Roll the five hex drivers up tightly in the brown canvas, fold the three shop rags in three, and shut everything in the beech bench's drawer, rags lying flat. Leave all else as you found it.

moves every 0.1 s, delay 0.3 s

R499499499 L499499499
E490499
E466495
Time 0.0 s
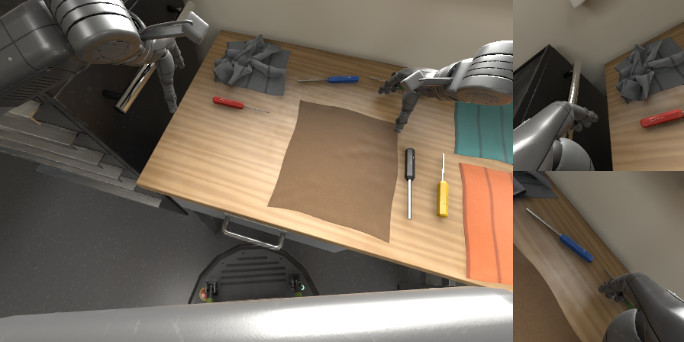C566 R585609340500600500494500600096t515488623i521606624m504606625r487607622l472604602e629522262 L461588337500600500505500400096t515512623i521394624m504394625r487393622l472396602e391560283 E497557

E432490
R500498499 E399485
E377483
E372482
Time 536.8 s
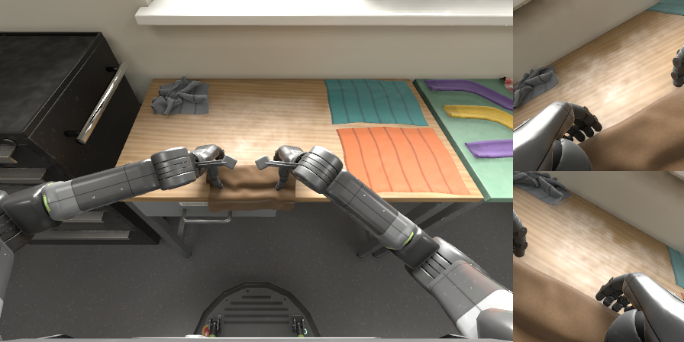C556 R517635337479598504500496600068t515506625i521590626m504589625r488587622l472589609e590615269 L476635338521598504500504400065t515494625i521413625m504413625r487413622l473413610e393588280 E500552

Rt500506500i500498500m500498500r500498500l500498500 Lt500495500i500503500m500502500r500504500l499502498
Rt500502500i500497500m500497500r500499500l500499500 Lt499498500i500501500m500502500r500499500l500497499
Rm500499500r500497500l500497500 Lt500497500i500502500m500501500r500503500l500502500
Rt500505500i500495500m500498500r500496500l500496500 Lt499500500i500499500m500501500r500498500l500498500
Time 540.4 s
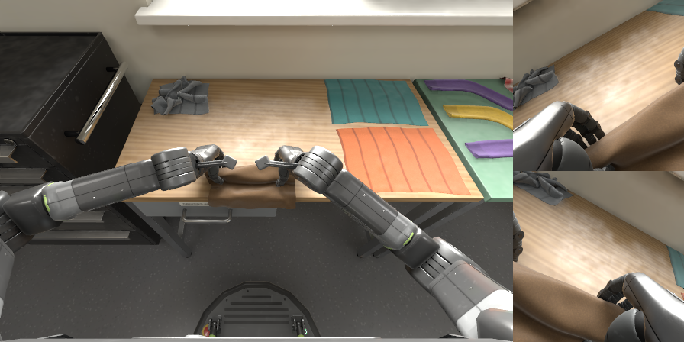C556 R517635337479598504500496600043t515518625i521577625m504575625r487571622l472573609e590615269 L476635337521598504500505400034t515478625i521429625m504428625r487433622l472431609e393588280 E500552

Rr500499500
Rl501499500 Lm500501500
Rt500504499i500497500m500499500 Lt500497499i500502500
Rt501507499i500496500m500498500 Lt500493499i500504500m500502500
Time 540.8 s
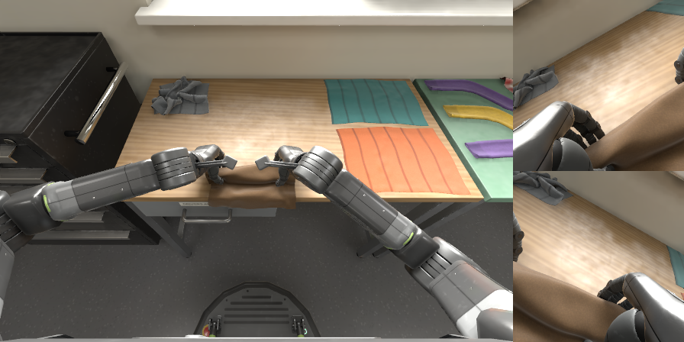C556 R517635337479598504500496600042t515519625i521576625m504574625r487570622l472572609e590615269 L476635337521598504500504400034t515478625i521429625m504428625r487433622l472432609e393588280 E500552

hold
Lt500493499i500504499
Lt500493499i500505499m500502500r500502499l501501500
hold
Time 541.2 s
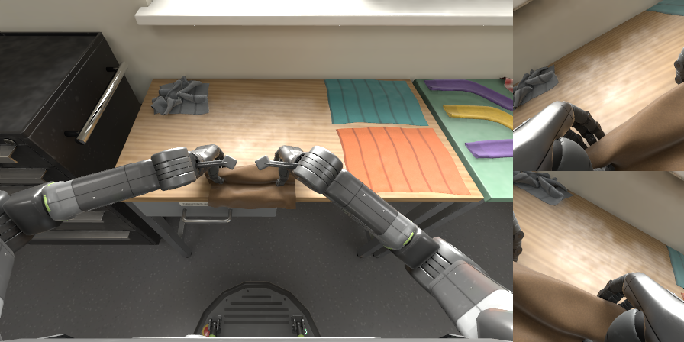C556 R517635337479598504500496600041t515519624i521576625m504573625r487569622l473571609e590615269 L476635338521598504500505400032t515476624i521429626m504429625r487433622l472432609e393588280 E500552

Rt500505500i500496500m500498500r500499500l500499500 Ll500501500
Rt500503500l500498500 L500500499r500502500l500501500
Rt500502500r500498500 Lt500497500
Rt500503499m500499500r500498500l500498500 Lt500498500i500503500l500501500
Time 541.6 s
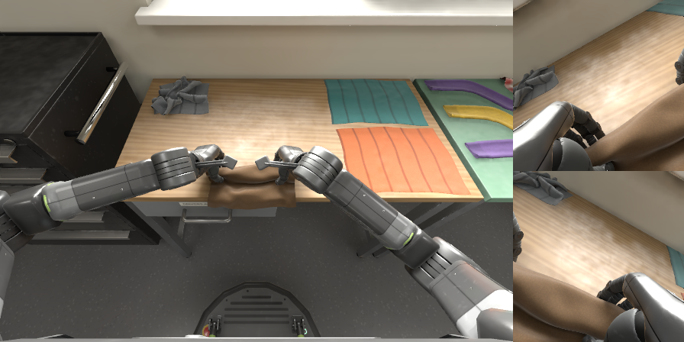C556 R517635337479598504500496600035t516523624i521574625m504573625r487569622l473571609e590615269 L476635338521598504500505400027t516473624i521431625m504430625r487434622l473433609e393588280 E500552

Lr501502500l500501500
Rt500501500r500498500 Lm500501500r501503500l500501500
Rl500499500 Lt500499500l500501500
Rt499500500 Ll500501500
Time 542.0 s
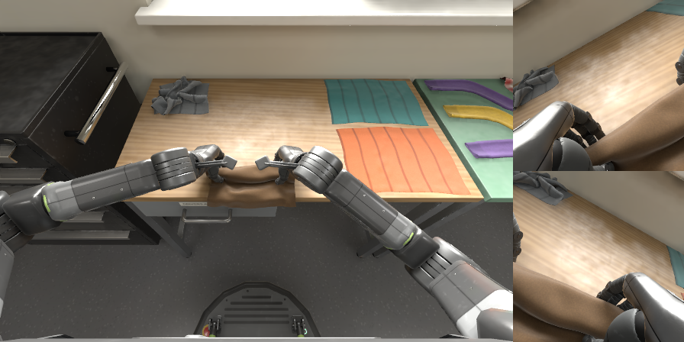C556 R517635337479598504500496600033t516524624i521572626m504571625r487567622l473569609e590615269 L476635337521598504500505400027t516474624i521431626m504431625r487435622l472434609e393588280 E500552

Rm500499500 Lm500501500
hold
Ll500501500
hold
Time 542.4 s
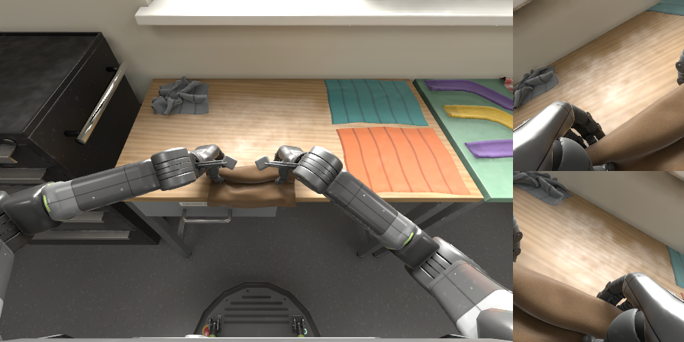C556 R517635337479598504500496600032t515524624i521571625m504570625r487566622l473568609e590615269 L476635337521598504500505400027t516474625i521432626m504432625r488437622l472436609e393588280 E500552

R500499499
R500498500 L500498500
R500497500 L500497500
R500495502 L500495501
R500493502 L501493502
R500491503 L501491503r500501500
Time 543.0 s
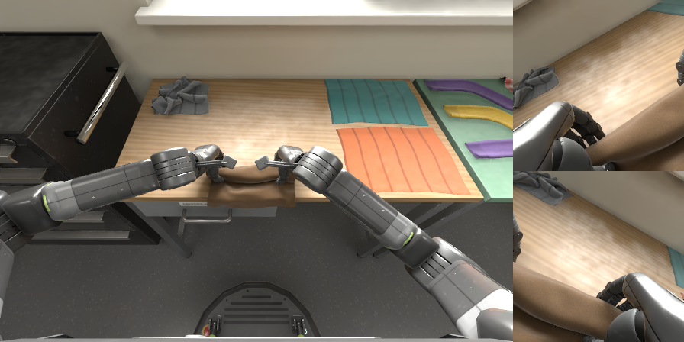C556 R517635337479598504500496600032t515524624i521571625m504570625r487566622l473568609e590615269 L476635337521598504500504400027t516474625i521432626m504432625r488437622l472436609e393588280 E500552

R500491503 L501492502i500501500m500501500
R501492503 L500492502
R501493502 L500493502r500501500
R501494501 L500495501t499498500l500501500
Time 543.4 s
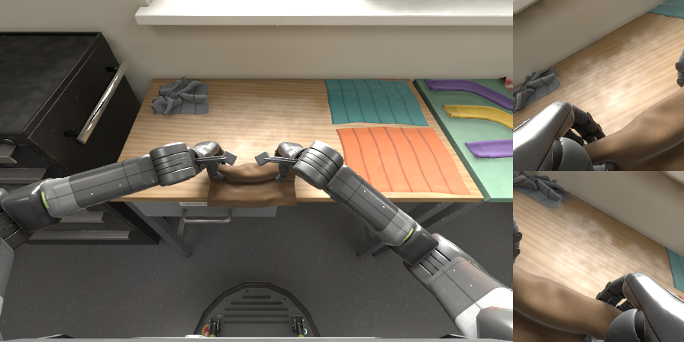C556 R517632338479598504500496600032t515523624i521571625m504570625r487566622l473568609e589614270 L476632339520598504500504400025t516473625i521434625m504432625r488438622l472436609e393587280 E500552

R500496500 L501497500
Li500501500
Lm500501500r500501500
Ll500501500
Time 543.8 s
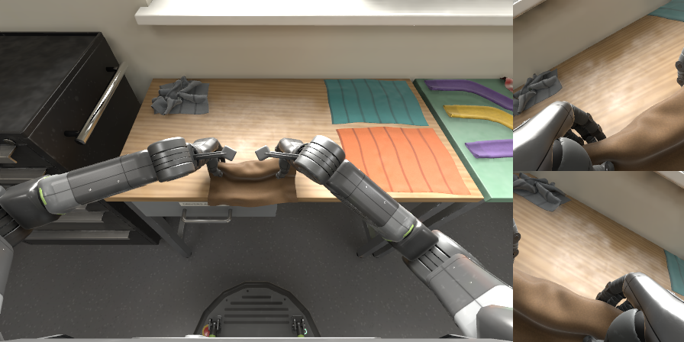C556 R517630339479598504500496600033t515523624i521571625m504570625r487566622l473568609e589613272 L476630339521598504500504400024t515472625i521434625m504433625r488439622l472437609e393586281 E500552

Lt500499500i500501500
Lm500501500r500501499
Lt500498500
Li500501500m500501500r500501500
Lm500501500r500501500l500501500
Lt500498499i500501500r500502500
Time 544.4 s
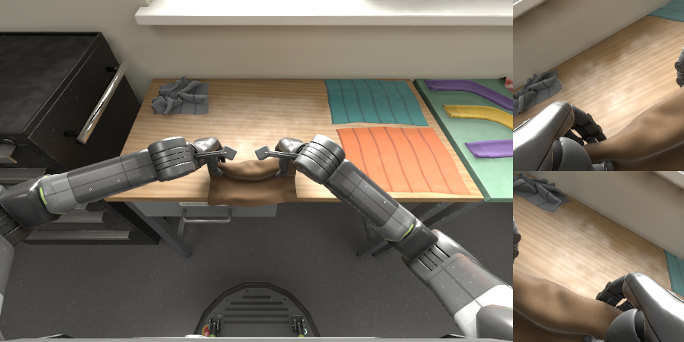C556 R517630339479598504500496600033t515523624i521571625m504570625r487566622l473568609e589613272 L476630339521598504500504400022t515472625i521436625m504434625r488440621l472438609e393586281 E500552

Li500501500m500502500
hold
hold
hold
